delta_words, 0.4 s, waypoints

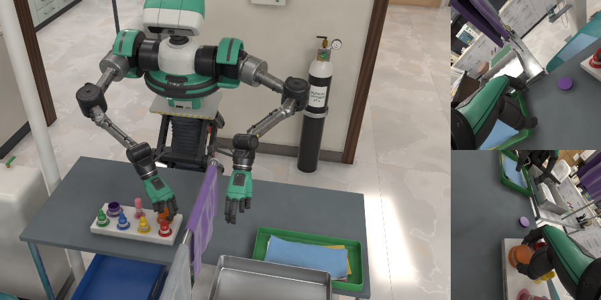R -191 1054 1089, -3 100 -5, 70 -2 -71, 38, tips 14 18 124, 23 71 125, 5 72 125, -10 43 56, -22 42 51. L 33 985 1024, 1 100 -1, 20 1 98, 61, tips 15 -9 125, 23 -85 126, 6 -85 126, -10 -40 66, -21 -39 59. Base. Camera 1115, 0 59 81, 100 -1 0

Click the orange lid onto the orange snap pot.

R left 1 up 2 away 1 tipaway 0 close 15t504539487i498481495m500481493r500499500l500500500 L near 1 open 1t500500500i500501500m500500500r500500500l500500499 B500500500
